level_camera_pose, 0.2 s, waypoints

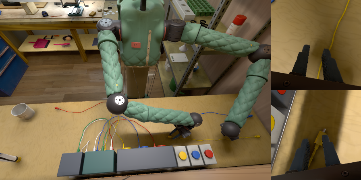R 284 908 232, -50 82 -28, -49 0 87, 24. L 675 874 250, 55 82 17, 29 0 -96, 25. Base. Camera 1909, 1 82 57, 100 -2 0
R571727308450582472451500587024 L669719313555582517529500404025 B500500500

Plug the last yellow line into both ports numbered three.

R571727308447582479462499593024
